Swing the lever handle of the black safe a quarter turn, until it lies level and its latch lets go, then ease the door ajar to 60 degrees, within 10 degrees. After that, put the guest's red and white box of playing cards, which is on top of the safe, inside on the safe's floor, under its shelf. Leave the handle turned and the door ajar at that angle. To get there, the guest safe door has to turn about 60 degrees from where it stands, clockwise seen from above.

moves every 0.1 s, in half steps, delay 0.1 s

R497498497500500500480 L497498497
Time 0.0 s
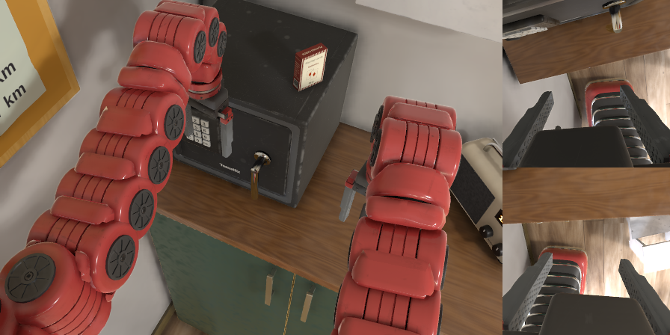C553 R554680351500600500583500444080e541611303 L484680398500600500583500444080e471612351

R491510508
R480528520500498503500
R467554538
R457576550500498500500 L497498500
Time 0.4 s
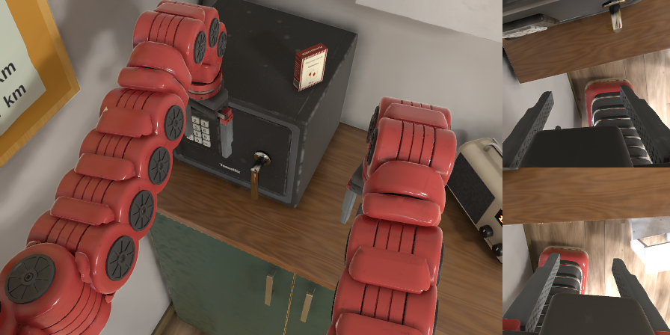C553 R553683353499600500583501444060e541612304 L484680398500600500583500444080e471612350

R452590559501498493500
R451596563505500485500e445556558
R449598562507500480500e436558550
R448598561510500477500
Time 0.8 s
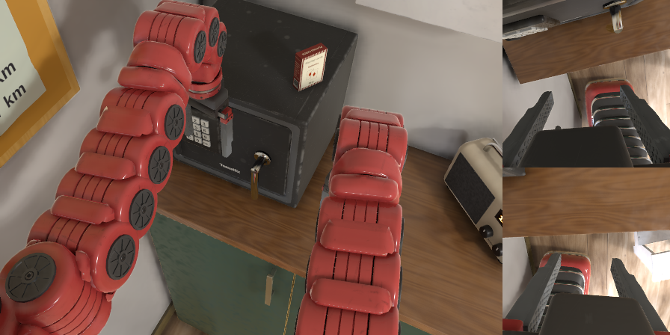C553 R546699363502600500583498445060e534618314 L484680399500600500583500444080e471612351

R446594559514498472500
R443594560516496472500
R435590557521494473500
R428584559525494474500
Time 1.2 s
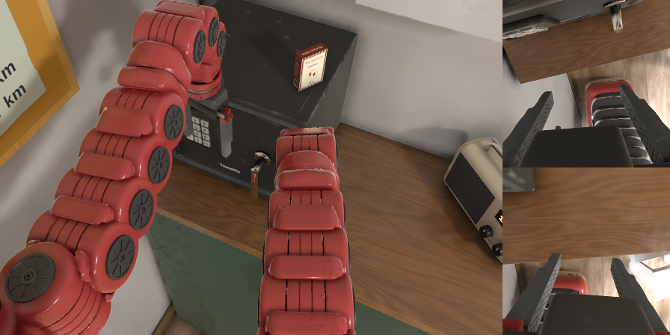C553 R537716374517598507583489445060e521626323 L484680398500600500583500444080e471612350

R419576557529490475500
R412568556531488479500
R407558559533484483500
R405546564536480489500
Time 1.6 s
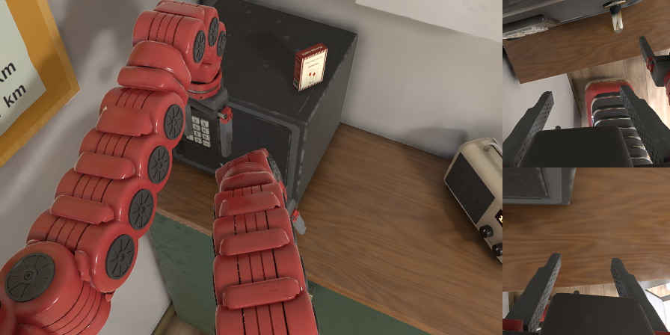C553 R523729384530593523584486448060e505633328 L484680399500600500583500444080e471612350

R414534563538478493500
R428520565539476497500 L500498497
R447504571538478499500
R469492573537480500500
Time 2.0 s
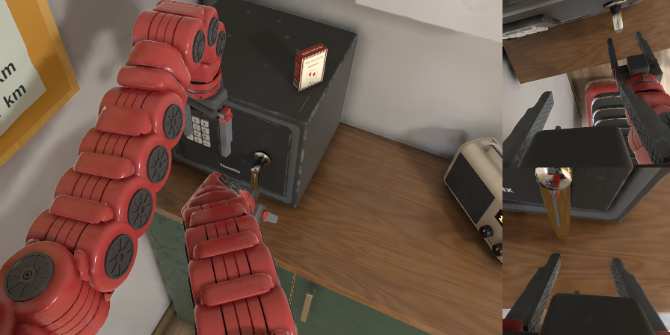C553 R510735395529584545590492456060e495642328 L484680399500600500583500444080e471612351

R488484569533484499500
R504482556527488499460
R510482543520492499460
R512488523513496498460
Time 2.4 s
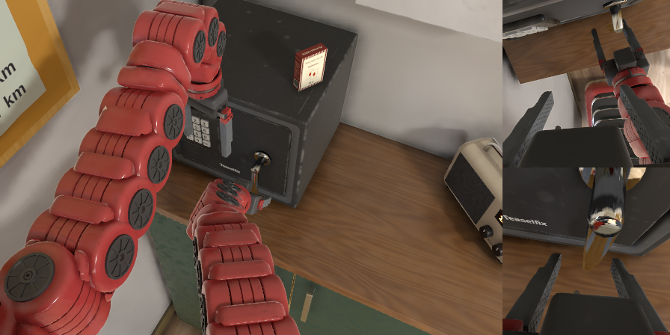C553 R507734407524575561593499464055e497651325 L484680399500600500583500444080e471612351

R508490509507498498460
R505492504504498498467
hold
hold
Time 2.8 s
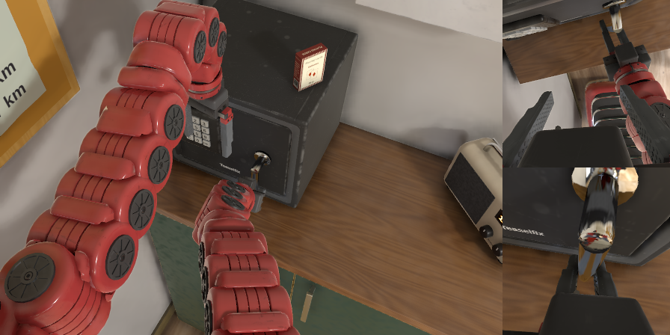C553 R509733408524573564594500465017e499654324 L484680398500600500583500444080e471612351

hold
hold
hold
R489492506506500508500 L515482513507498501500
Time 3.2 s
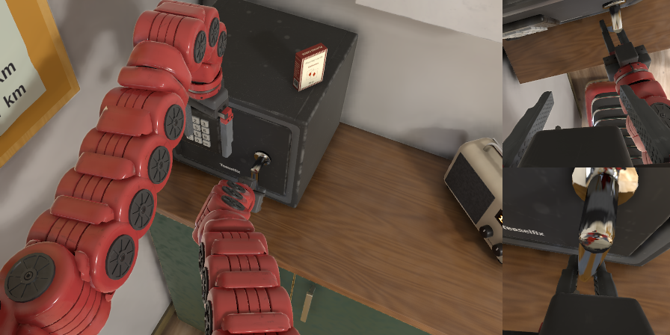C553 R509733408524573564594500465017e499654324 L484680398500600500583500444080e471612351

R480492511510500516500 L535466530516498500500
R467490517516500530500 L557444547526496504500
R455486522520498541500 L570430557533496505500
R445484527525496548500 L573424563539498507500
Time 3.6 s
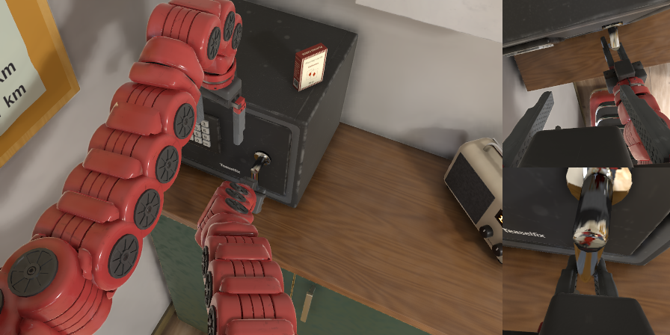C553 R508733409521572566593506464018e500655323 L491674404498600510584507446080e474610351

R440480530527496552500 L564426563543500508500
R439476532528496550500 L548436555544502507500
R440470530528496550500 L536448544546506502500
R441466528528496550500 L528468535544510495500
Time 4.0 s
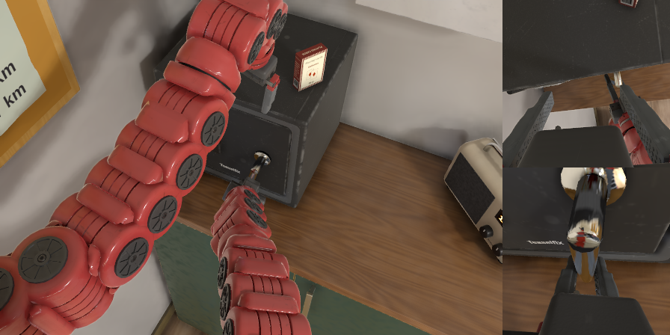C553 R503732411505567574588532465019e505658320 L503661414494594534583524449080e483609349

R444462528528496550500 L525478529542514488500e499552449
R445460527529496549500 L520484523537518482500e473560461
R451456524529498549500 L521482513532520475500e449570483
R454454523529498549500 L517486514530522471500e421586509
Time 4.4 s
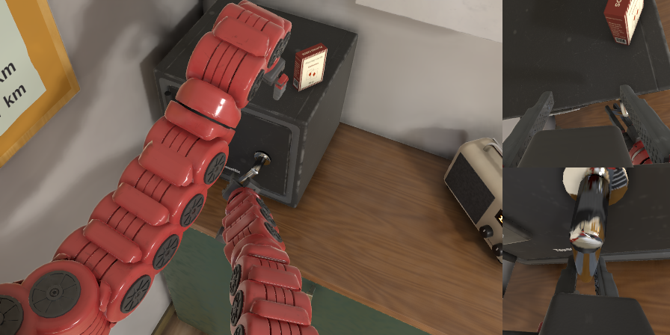C553 R497729414489557581577556471018e509661317 L509658419504584555581530449080e484618342

R455450522529498549500 L517486514526524467500e399580529
R458448522529498549500 L518486507522528466500e384572548
R462444520529498549500 L517486502519528466500e380568563
R465442520530498547500e508536507 L514492499514530465500e383566571
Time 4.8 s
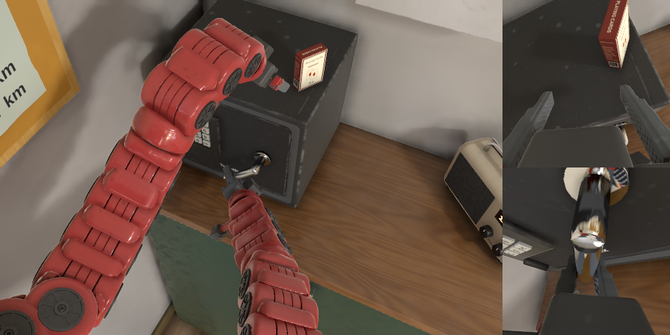C553 R493725416477543587561576478018e512664316 L513656422526572565578523442080e467632346

R467440517530498547500e503540505 L513496498510530464500e394568565
R471440515530498547500e500544506 L511494496509530462500
R475436513532500549500 L508492497510530461500
R480436511531500550500 L508486497510530461500
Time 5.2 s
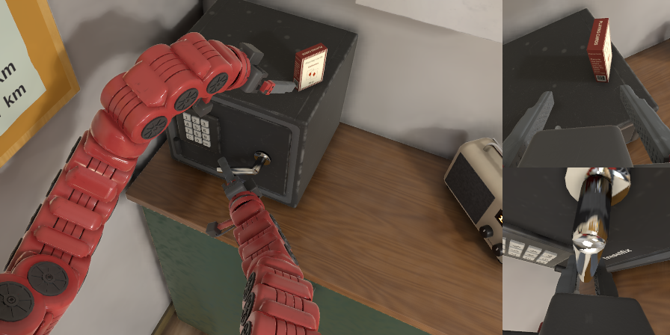C553 R489720418468527591541590488018e514668316 L516655422550559563571513431080e449643356

R484434510531500550500 L505490497507528461500
R489438506529500543500 L507486495506526466500
R490444505526502538500 L505486497506522471500
R495454503 L501488496506514481500
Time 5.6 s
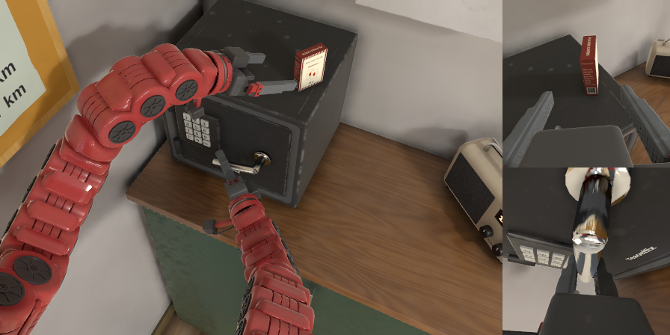C553 R488714419464509593520598498018e514674316 L518654422571544555561502421080e436651360

R495460503516502519500
R496466502
hold
hold
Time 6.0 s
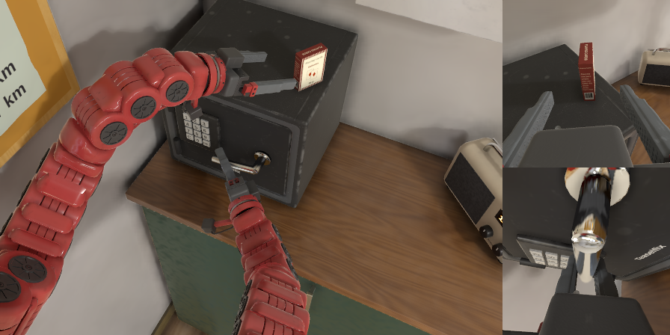C553 R487712419464504593514599501018e513677316 L518654422575539553557500418080e433655361

hold
hold
hold
L498492493
L498492490
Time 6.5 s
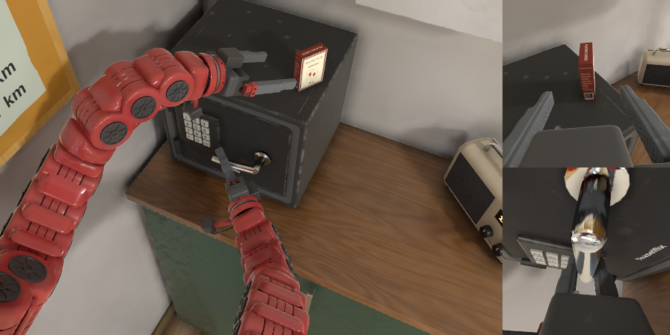C553 R487712419464503593514599502018e513677316 L518654422575539553557500418080e433655361

L497492492
hold
hold
hold
R497462503513502519500 L504496498501500498472
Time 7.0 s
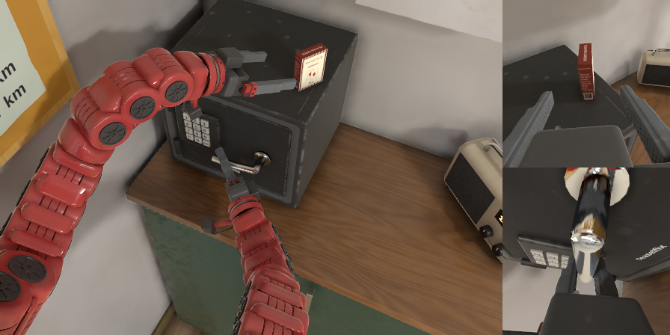C553 R487712419464503593514599502018e513677316 L518653421575539553557500418080e433655361

R499452504519502530500 L509498502504502495500
R499446504523502538500 L516500506504502493500
R500446503524502539500 L519502511505504491500
R500452500521502531500 L525502517505502491500
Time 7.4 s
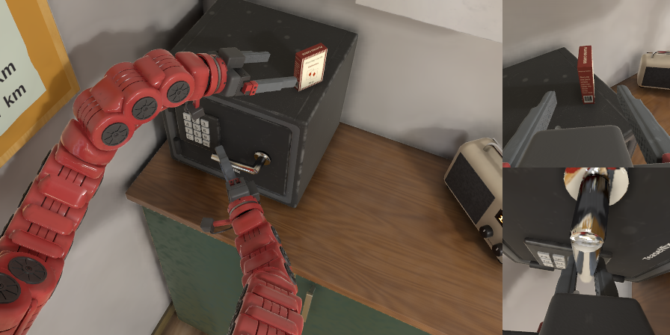C553 R487710419465496593505600506018e511680316 L519653422577537553557500418065e434656361

R495462496514504520500 L527504518507502492500
R488474487509506511500 L527504518505502494500
R483474480508512507500e462540452 L528502514504502495500
R475478473506518500500e442546439 L525496511
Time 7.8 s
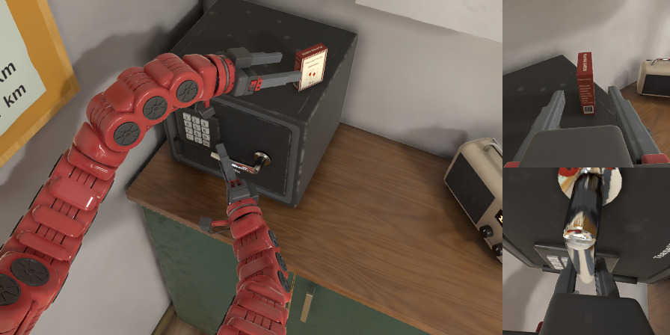C553 R487709419467489594496599510019e507687313 L524654426579532552555500416052e438659361

R466484466504522495500 L519494509503500497500
R459488462501522493500 L515492507
R456492465497518495500 L515492507
R455494469495514496500 L515494507501500498500
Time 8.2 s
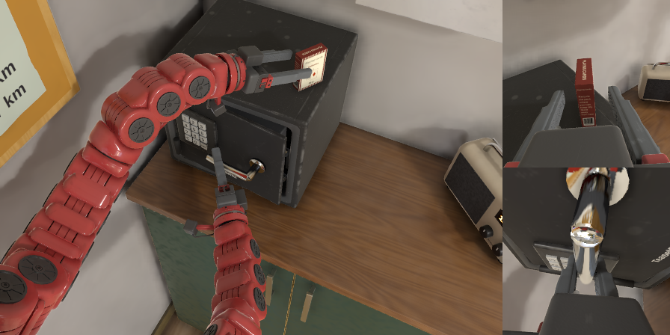C553 R485709415480491598504599510018e494694302 L528655428580530552554500416052e442659361

R457494473497514500500 L519498509
R459492478500514503500 L516500509
R462492480502514504500 L513498509
R462492483502512504500 L510496506
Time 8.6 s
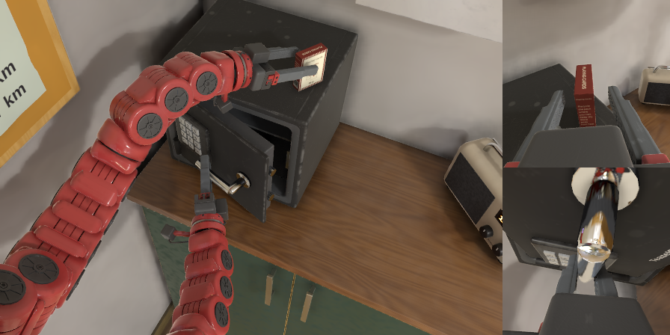C553 R480709411493495600509599506017e477695296 L532655430581529552554500416052e446658362

R461492485502510504500 L512494505
R459494486502512504500 L510494503
R453496484502514504500 L509494502
R442498482502520504500 L509494502
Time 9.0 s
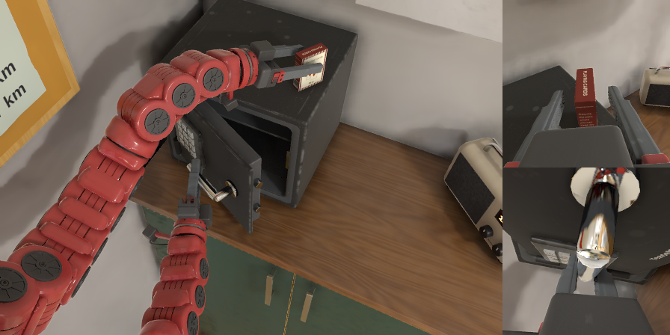C553 R475709408504495600509599505017e465694293 L534655432580529552554500416052e449657362

R433500482502526504500 L507494504
R428502486502530504500 L507494501
R428500491502530504500 L507496501
R436498498502526504500 L506496500
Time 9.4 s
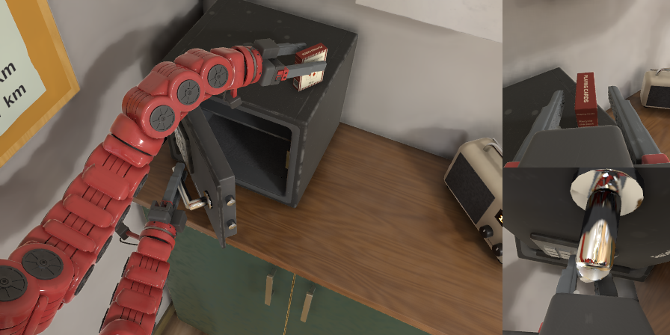C553 R467709405522495597511599502017e452690293 L535655433580529552554500416052e451656362

R443496501502520504500 L504498501
R455496503505512504500
R464494506505506504500
R472494505505502504500
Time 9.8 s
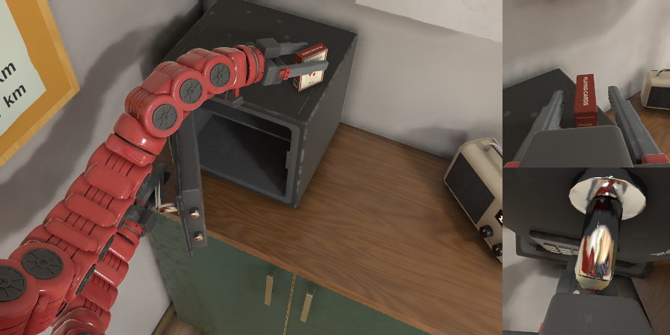C553 R459709405539496592511599499017e439688298 L536655434580529552554500416052e452656362

R478492505506500502531 L500496497
R482492503506500502500
R485492503
hold
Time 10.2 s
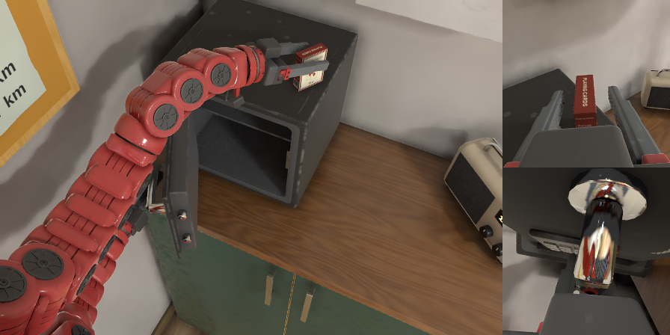C553 R455709406543496590510599499025e435688300 L536655433580529552554500416052e453655362

hold
R500496497
L501496496
hold
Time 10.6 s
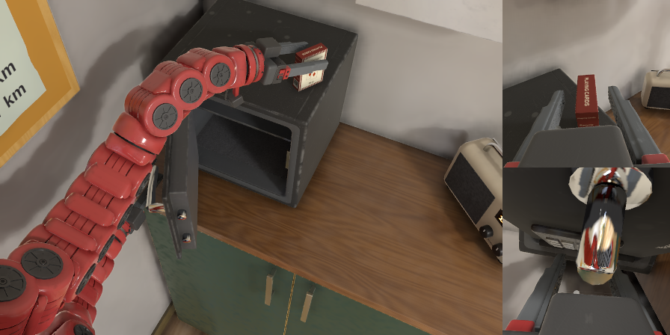C553 R455708406542495591510600501048e436688301 L536655434580529552554500416052e453655362

hold
hold
L501498496
hold
hold
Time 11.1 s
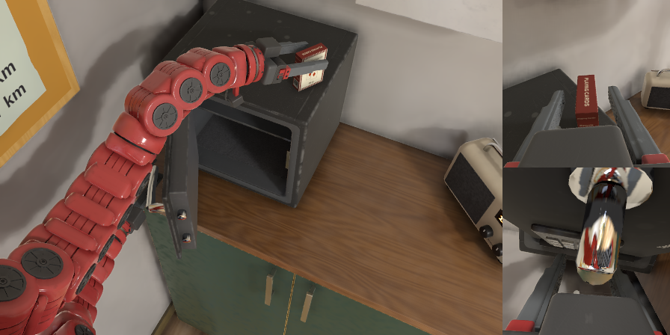C553 R455708406542495591510600501048e436689301 L536654434580529552554500416052e453655362

hold
R501496496
R501494493
L503498497
R501494493
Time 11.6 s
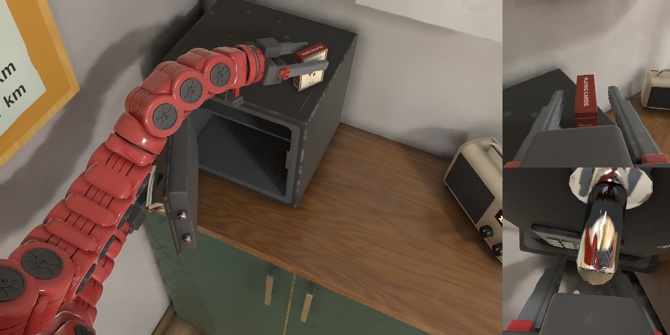C553 R455708406542495591509600501048e436689300 L536655434580529552554500416052e453655362

hold
hold
hold
R494500489503498497500 L500496497500500500465
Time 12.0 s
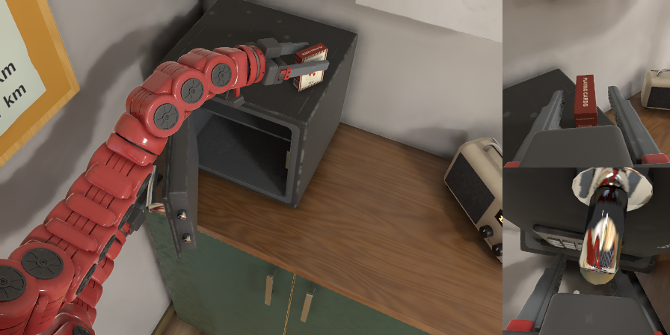C553 R454708406542495591510600501048e436688300 L537655434580529552554500416052e453655362

R483504480508494494500
R469514463513486490500
R455520448517482486500 L500498497
R447526433517478486500
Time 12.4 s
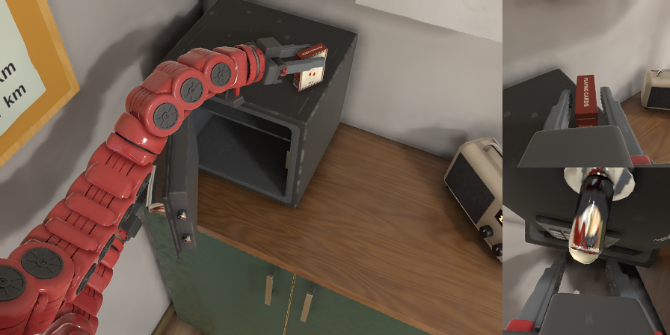C553 R451710402537489592513599506048e437692297 L536655434580529552554500416026e453655362

R438530425515476489500
R449528427511478494500 L500498497500500500494
R464520437510482498500
R478508458
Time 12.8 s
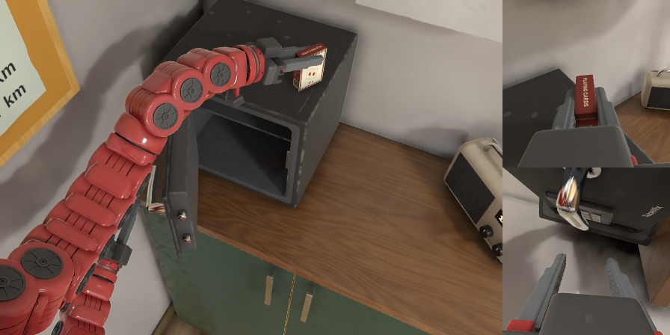C553 R441715391524480595517597516048e442703287 L536655434580529552554500416020e453655362

L501496496
L498488493
L494478489
L477472478502498501500
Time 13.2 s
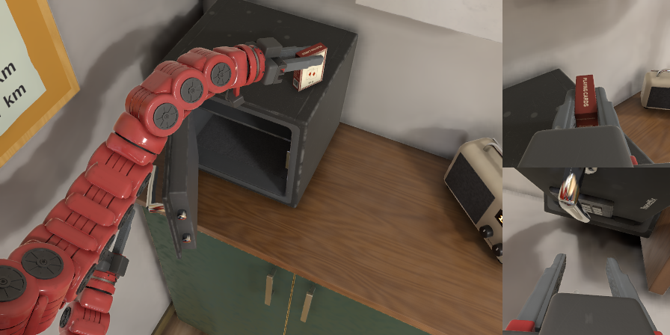C553 R440716387521478595517597518048e445706283 L536654433580529552554500416020e453655362

L460472463503496500500
L450476441504492501500
L444480428504488501500
Re499496502 L444482415506486502500e425504467
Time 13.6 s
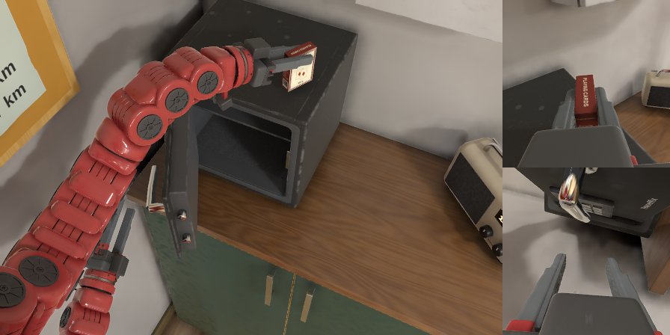C553 R439716387521478595517597518048e445706283 L529650427578529556558501418020e446656361

L448484410506482502500
L448492405505478504500e448504463
L446500406502470504500e474514457
Re504502501 L444514418500462503500e496524452
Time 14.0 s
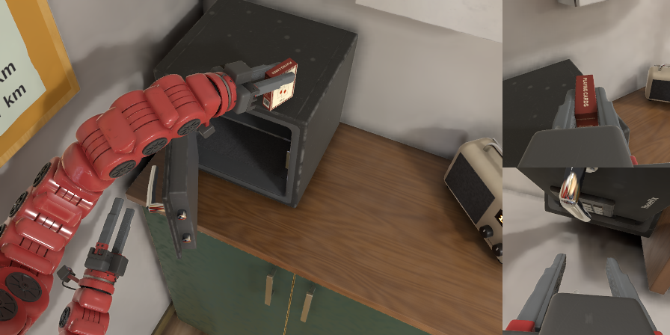C553 R439716387521478595517597519048e445706283 L520649412570528566567505426020e434657355

L445536435497456500500
R503496497 L456564457498452499500
L464590477497452497500
L470612492497452497500
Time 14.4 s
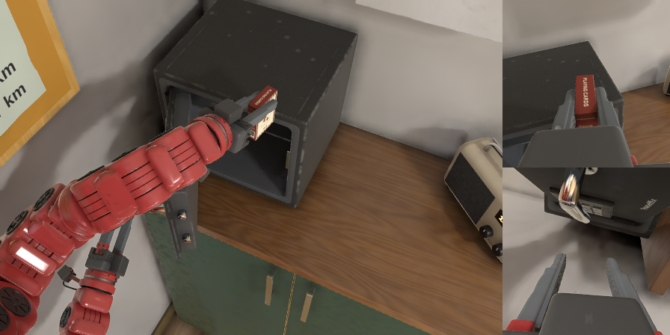C553 R440716387521478595517597518048e445706283 L511656402552529581583505445020e434662346

L473622503498454496500
L477630509500456497500
L477634512500456497500
L478634510500458497500
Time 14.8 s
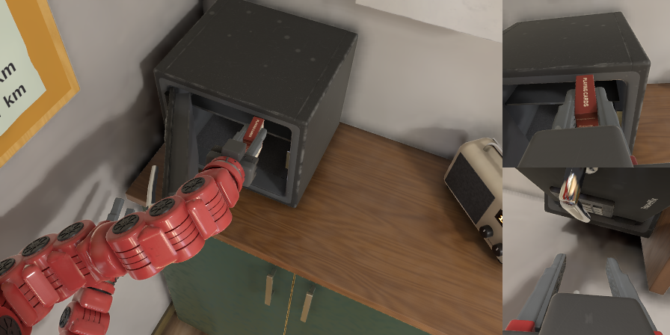C553 R439716387521478595517597518048e445706283 L507678403529529591595502469020e440674336

L478630507500460497500
L479616503500464497500
R498498499 L483596498498472499500
L488560495500482500500
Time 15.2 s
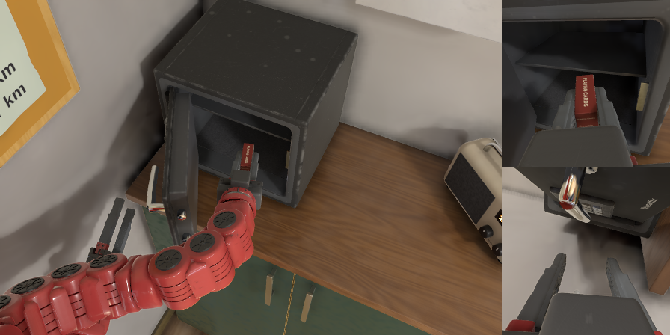C553 R440716387521478595517597518048e445707283 L503699406509528595600500491020e449685327

hold
hold
L501500496
hold
hold
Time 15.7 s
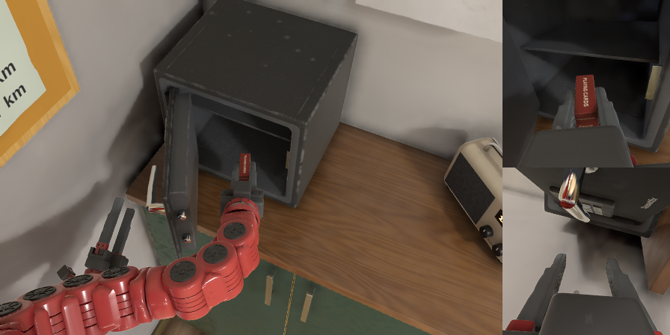C553 R439716387521478595517597518048e445706283 L502705405503529596600500497020e453689324

hold
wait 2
R498498499
hold
hold
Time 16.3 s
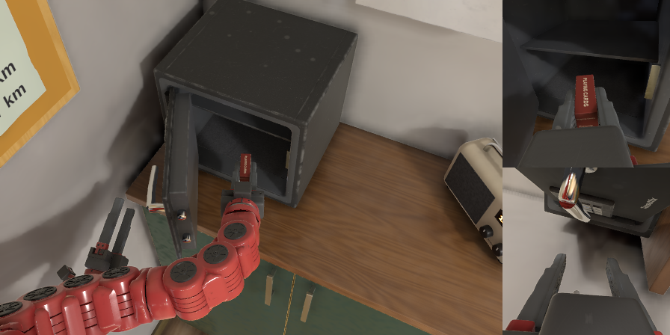C553 R439716387521478595517597518048e444706283 L502705405503529596600500497020e453689324

hold
L500498497
R500508497e503510500 L500508497e499504504
R500524497e503528500 L500524497e499520504
R501542498e502544501 L500542497e500538503
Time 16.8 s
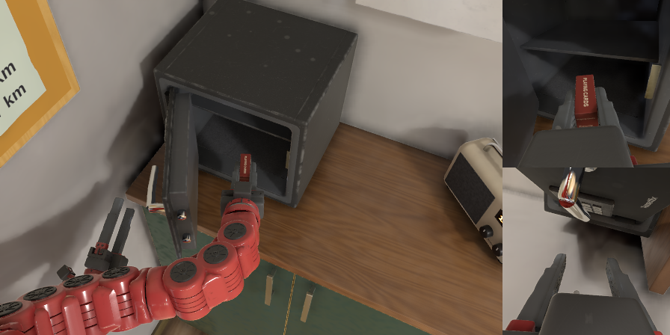C553 R439717387521478595517597518048e444706283 L502706405503529596600500497020e453689324

R501552498e497550503 L500550500e502552501
R501552498e499552502 L501552498e503554500
R500542497e503550500 L500542497e502548501
R500524497e506534500 L500524497e502530501
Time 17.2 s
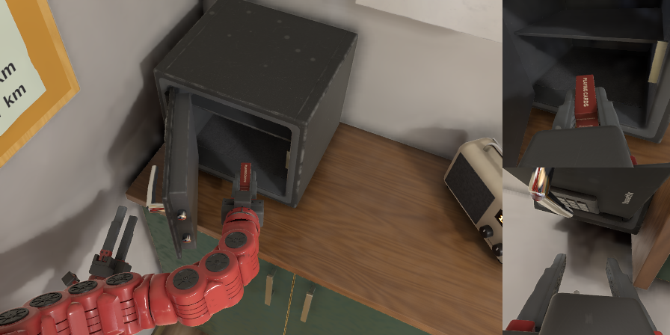C553 R439725387521478595517597518048e444714283 L502714405503529596600500497020e453697324

hold
hold
hold
hold
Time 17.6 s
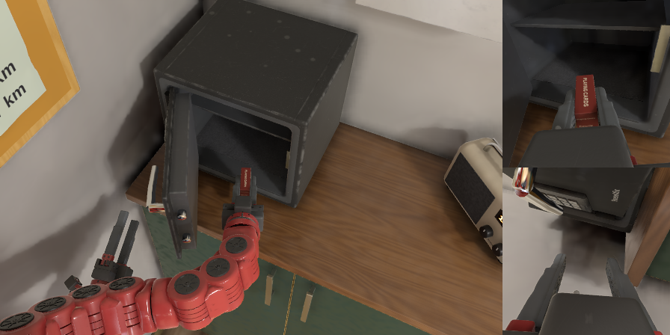C553 R439729387521478595517597518048e444719283 L502717405503529596600500497020e453700324

L502500525
L506502555
L508502583
L508502594
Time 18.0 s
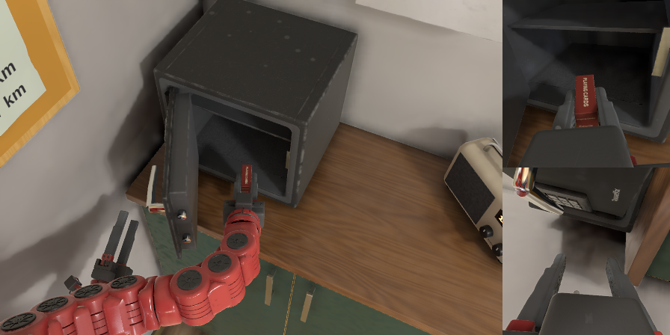C553 R439728387521478595517597518048e444719283 L503718409503529596600500497020e455700325

L506502595
R500498497 L505502586
L504502578
L504506569
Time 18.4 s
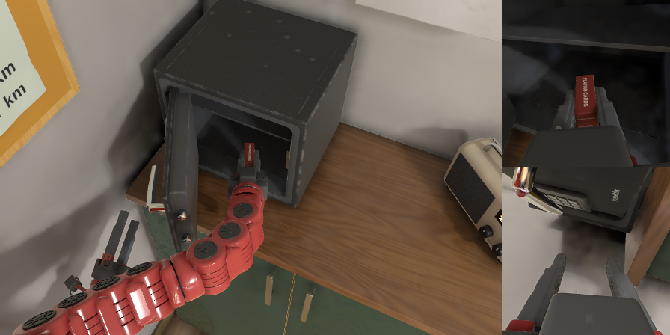C553 R439729387521478595517597518048e444719283 L505718426503528596600500497020e463695330

L503510564
L506510561
L507506559
L510502553
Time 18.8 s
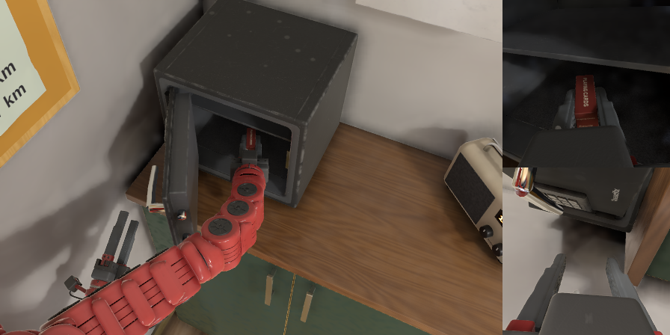C553 R439729387521478595517597518048e444719283 L505720438502528596600500498020e473689334

L504508541
L504508530
L503508515
L502504507
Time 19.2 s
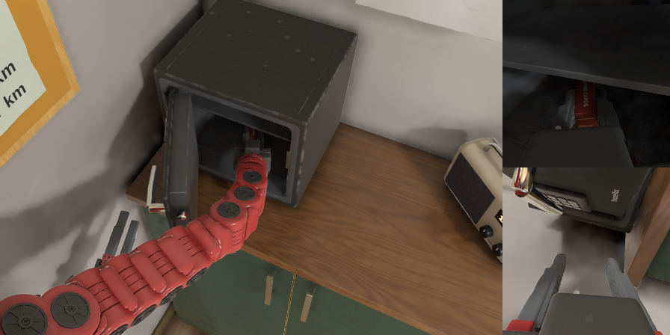C553 R439729387521478595517597518048e444719283 L507722446503529596600500497020e476687342

hold
hold
hold
hold
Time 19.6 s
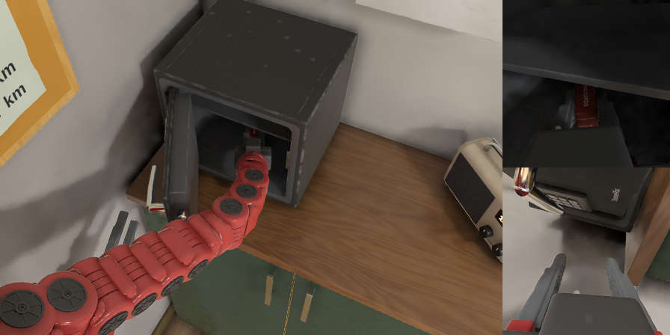C553 R439729387521478595517597519048e444719283 L507722447503528596600500497020e476686344

L497500497500500500540
L497498497500500500540
L497496497500500500540
L498494496500500500539
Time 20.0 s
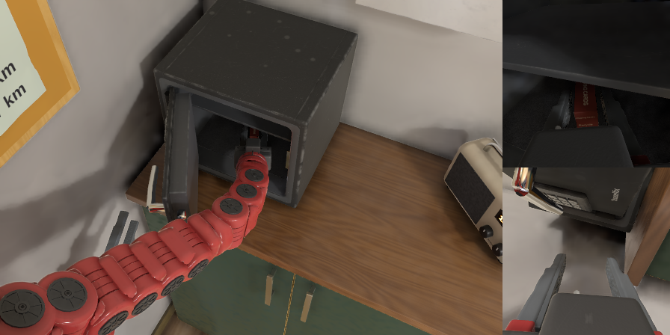C553 R439729387521478595517597518048e444719283 L507723448503529596600500497040e476686344

hold
L498496493
L496496486
L495494472
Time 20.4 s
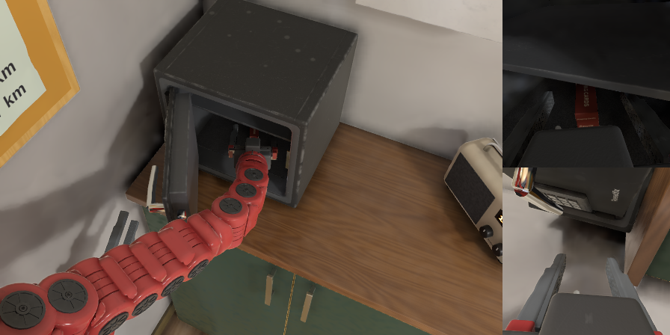C553 R439729387521478595517597518048e444719283 L507722447503529596600500497079e476686344

L496490452
L495484435
L494482418
L493480407
